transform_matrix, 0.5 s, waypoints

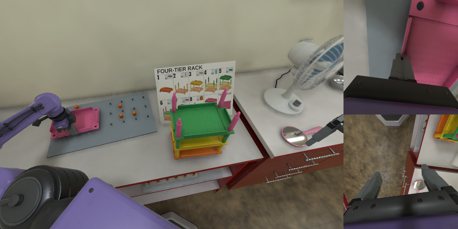R 401 -233 372, 0 0 -100, 56 83 0, 94. L 264 658 48, 0 -1 -100, 73 68 0, 3. Base. Head 27 51. Camera 118 35 692, 56 28 -78, 45 -89 0
right matrix: -0.826 0.563 -0.002 0.401 0.563 0.826 0.001 -0.233 0.002 0.000 -1.000 0.372; gripper: 0.094
left matrix: -0.682 0.732 0.001 0.264 0.732 0.682 -0.007 0.658 -0.005 -0.004 -1.000 0.048; gripper: 0.003
base: 0.000 0.000 0.000
head: 0.465 0.891

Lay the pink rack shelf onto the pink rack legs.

right matrix: -0.826 0.563 -0.002 0.400 0.563 0.826 0.002 -0.234 0.002 0.001 -1.000 0.372
left matrix: -0.656 0.755 0.005 0.315 0.755 0.656 0.002 0.525 -0.002 0.005 -1.000 0.173; gripper: 0.000
